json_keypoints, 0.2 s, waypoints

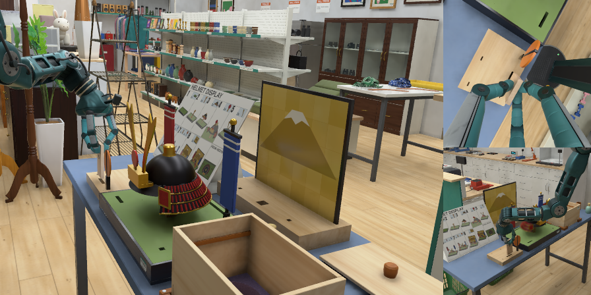R 427 139 883, -7 -34 -94, -98 20 0, 2, tips 0 -15 152, 5 3 151, -6 3 149. Base. Camera -60 -944 1208, 63 73 -26, 77 -64 5
{"arm": {"points": [435.3, 179.3, 995.5, 437.9, 136.9, 882.7, 416.2, 141.2, 882.8], "thumb": [0.0, -15.3, 152.4], "index": [5.4, 3.1, 151.3], "middle": [-5.8, 3.3, 149.3]}, "base": [0.0, 0.0, 0.000]}

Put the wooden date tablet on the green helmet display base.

{"arm": {"points": [448.6, 163.4, 1016.2, 460.5, 119.1, 903.5, 420.3, 127.2, 903.5], "thumb": [0.0, 11.4, 136.6], "index": [-21.4, -12.8, 128.5], "middle": [17.9, -10.5, 129.4]}, "base": [-0.1, 0.0, 0.001]}
